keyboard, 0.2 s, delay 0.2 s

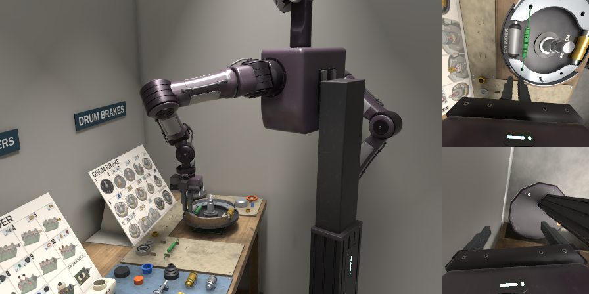R 447 775 1500, 1 100 1, 3 1 -100, 110. L -133 545 1320, 0 100 0, 97 0 -24, 10. Base. Camera 1502, 0 24 97, 100 2 0

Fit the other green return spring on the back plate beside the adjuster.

L> a10 f14 s28
